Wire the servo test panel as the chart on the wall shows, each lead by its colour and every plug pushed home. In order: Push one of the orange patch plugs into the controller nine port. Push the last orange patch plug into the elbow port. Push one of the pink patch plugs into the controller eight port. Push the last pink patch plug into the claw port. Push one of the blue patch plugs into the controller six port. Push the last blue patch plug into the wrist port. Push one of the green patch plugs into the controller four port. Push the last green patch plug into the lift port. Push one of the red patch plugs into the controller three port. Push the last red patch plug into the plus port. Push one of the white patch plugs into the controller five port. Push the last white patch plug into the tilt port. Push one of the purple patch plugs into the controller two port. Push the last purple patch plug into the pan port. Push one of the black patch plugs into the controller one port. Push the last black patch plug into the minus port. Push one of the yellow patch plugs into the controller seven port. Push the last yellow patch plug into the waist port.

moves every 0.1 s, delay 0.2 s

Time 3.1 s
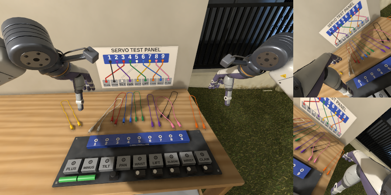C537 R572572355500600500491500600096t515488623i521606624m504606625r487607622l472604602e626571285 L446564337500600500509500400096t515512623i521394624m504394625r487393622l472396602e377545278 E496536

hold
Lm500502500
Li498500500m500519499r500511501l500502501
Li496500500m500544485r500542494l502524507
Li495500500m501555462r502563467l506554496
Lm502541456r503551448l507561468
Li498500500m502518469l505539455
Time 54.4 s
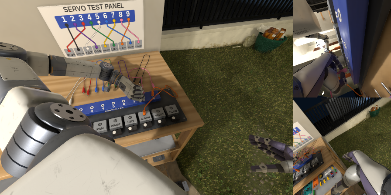C551 R587606281423553535549515586096t515488623i521606624m504606625r487607622l472604602e616585160 L496618354588542524474500596001t518465606i518443608m507455563r490457556l478458551e395553324 E540550

L499507501t503482490i504517489
L499507501
L499508502
L499509502
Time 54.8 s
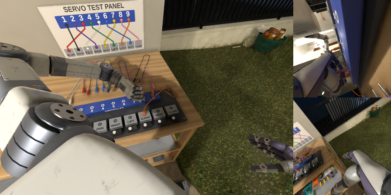C551 R587606281423553535549515586096t515488623i521606624m504606625r487607622l472604602e616585160 L496620354588542524474501596001t518464606i518443608m507455563r490457556l478458551e396554325 E540550

L499510502
L499510502
L499508502
L499507501
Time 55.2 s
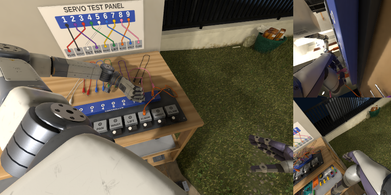C551 R587606281423553535549515586096t515488623i521606624m504606625r487607622l472604602e616586160 L496621354588542524474501597000t517464606i518442608m507455563r490457556l478458551e396555326 E540550

hold
hold
L499504501
L499501500
L500500500
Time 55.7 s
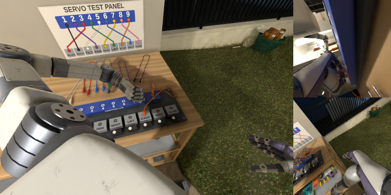C551 R587606281423553535549515586096t515488623i521606624m504606625r487607622l472604602e616586161 L496622354588541524474501596000t516464606i518442608m507455563r490457556l478458551e396555326 E540550

hold
hold
hold
Lt503487493i503514491
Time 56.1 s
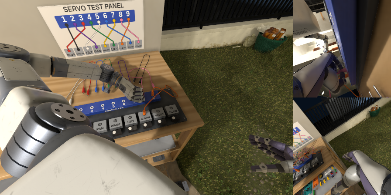C551 R587606281423553535549515586096t515488623i521606624m504606625r487607622l472604602e616586160 L496621354588542524474501596000t517464606i518443608m507455563r490457556l478458551e396554325 E540550

Lt501495498i501505498
Lt500501500i500499500
Lt500504501i500497500
Lt500506502i499495500
Lt500507500i499493499m500501505r500500503l501502502
Lt500503500m500501506r500501504l501502505
Li500498500m500500506r500502507l500501504
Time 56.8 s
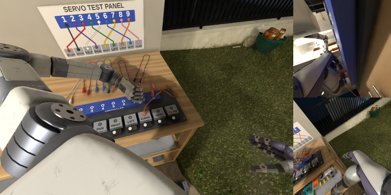C551 R587606281423553535549515586096t515488623i521606624m504606625r487607622l472604602e616585160 L496622354588542524474501596007t517469607i518439608m507455563r490457556l478458551e396554325 E540550

L499499500m500500506r500501504l500501503
L495497499m499500505r500500503
L491494498m499500504r500500502l500500502
L493487498m500500502r500500502l500500502
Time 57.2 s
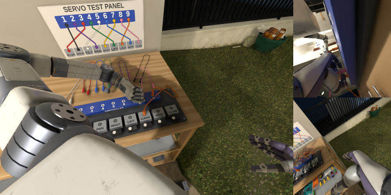C551 R587606281423553535549515586096t515488623i521606624m504606625r487607622l472604602e616585160 L495621354588542524474501596011t517471607i518435608m507456571r490459562l478461556e396554324 E540550

L498479499498499501500r500500502
L500476500492496505500m500500501r500500502l501500502
L501478501486492509500
L501477503482489512500r500501501
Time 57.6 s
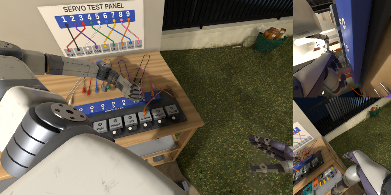C551 R587606281423553535549515586096t515488623i521606624m504606625r487607622l472604602e616585160 L493615353587544524472502596010t517471607i518435608m506456574r490459565l478461558e394548322 E540550

L501475506480487513500
L501475509479486513500
L502477513479486513500
L502481518479486514500
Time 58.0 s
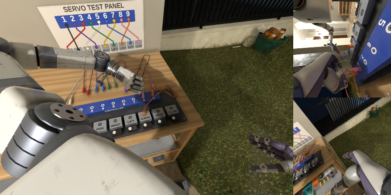C551 R587606281423553535549515586096t515488623i521606624m504606625r487607622l472604602e616585160 L493604356572566522452523585010t517471607i518435608m506456574r490460566l479461559e392544320 E540550

L502485521479486514500
L503489524479485514500
L503493525480484514500
L503496527481483515500
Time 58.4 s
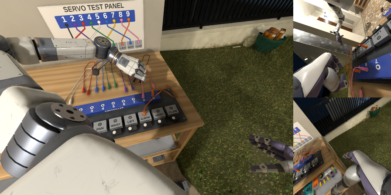C551 R587606281423553535549515586096t515488623i521606624m504606625r487607622l472604602e616585160 L493599362556582513434534567010t517471607i518435608m506456574r490460566l479461559e394548323 E540550

L502498528482482515500
L503499527483482514500
L503501526484481514500e517517515
L502503526485480515500
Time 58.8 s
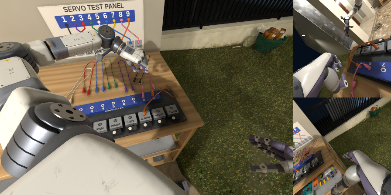C551 R587606281423553535549515586096t515488623i521606624m504606625r487607622l472604602e616585160 L493598373536593500414533538010t517471607i518435608m506456574r490460566l479461559e400559329 E540550

L502503527487479514500
L502507525488478513500
L502510523489477513500
L501515519491477512500
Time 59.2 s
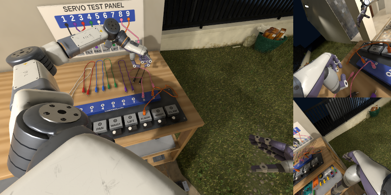C551 R587606281423553535549515586096t515488623i521606624m504606625r487607622l472604602e616585160 L493599384519597487402520506010t517471607i518435608m506456574r490460566l479461559e407563335 E540550

L501518514493479509500
L500519507495484506500
L500517502497490504500
L500511500
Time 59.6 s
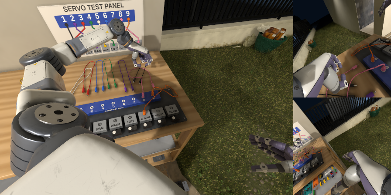C551 R587606281423553535549515586096t515488623i521606624m504606625r487607622l472604602e616585160 L493605391510597478404503473010t517471607i518435608m506456574r490460566l479461559e410565337 E540550

hold
hold
hold
L504505488496501499500
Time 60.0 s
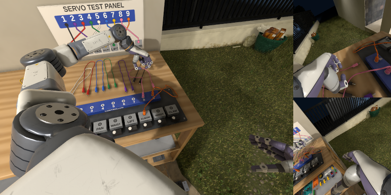C551 R587606281423553535549515586096t515488623i521606624m504606625r487607622l472604602e616585160 L493609391508597477405500468010t517471607i518435608m506456574r490460566l479461559e410565337 E540550

L509513476492503498500
L517526473488505497500
L522537479486506496500
L522542489488506497500
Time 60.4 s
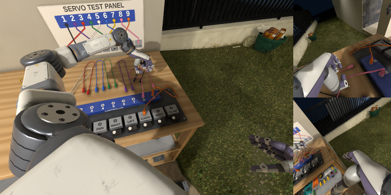C551 R587606281423553535549515586096t515488623i521606624m504606625r487607622l472604602e616585160 L498616382510593464404500472010t517471607i518435608m506456574r490460566l479461559e411568337 E540550

L519539499492504498500
L514529503
L509521502
L506514501500500500500
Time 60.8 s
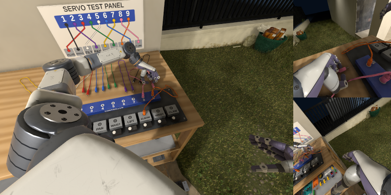C551 R587606281423553535549515586096t515488623i521606624m504606625r487607622l472604602e616585160 L505630380511588455403500477010t517471607i518435608m506456574r490460566l479461559e421578340 E540550

L504510501
L503505501
hold
Lt499499500
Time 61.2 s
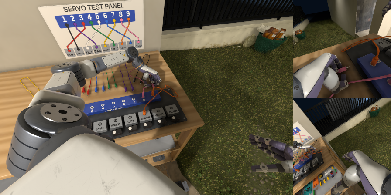C551 R588606281423553535549515586096t515488623i521606624m504606625r487607622l472604602e616585160 L507633381511588454403500477010t518471606i518436608m506456574r490460566l479461559e423580341 E540550

hold
L500504500i499499500
hold
Lt498500500
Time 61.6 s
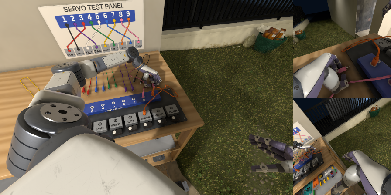C551 R587606281423553535549515586096t515488623i521606624m504606625r487607622l472604602e616585160 L507633381511588455403500477010t519471606i518436607m506456574r490460566l479461559e423580341 E540550

Li499498501
Lt498495500i500504501
Lt499495500
Li500504500
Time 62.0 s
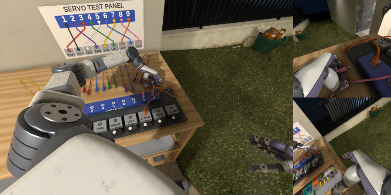C551 R587606281423553535549515586096t515488623i521606624m504606625r487607622l472604602e616585160 L507633381511588455403500477010t518471606i518436607m506456574r490460566l479461559e423580341 E540550

Li501505500
Lt499498500
Lt499498500i500505500
Lt499499499i500502499
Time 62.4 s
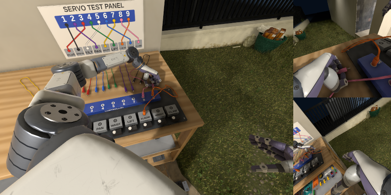C551 R587606281423553535549515586096t515488623i521606624m504606625r487607622l472604602e616585160 L507633381511588455403501477003t518467606i519441608m506456574r490460566l479461559e423580341 E540550

Lt500493496i501508496m500500497r500500498l500500498
Lt501487494i503512493r500500497
Lt501487494i503512494m500500497r500500497l501500497
Li501512494m500500497r500500497
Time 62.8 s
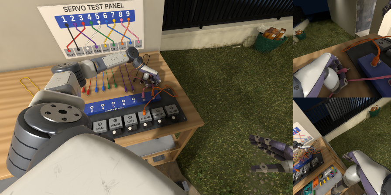C551 R587606281423553535549515586096t515488623i521606624m504606625r487607622l472604602e616585160 L507633381511588455403500477001t519466605i523443607m506456571r490460564l479461557e423580341 E540550

L499499500t501487494i495511494m500500497r500500497l501499498
L499494501t501486493m500500497r500500497l500500498
L500486501502501499500i501512493m500500497r500500497l500500498
L501478499505504497500t501490495i501509495m500500497l500500498
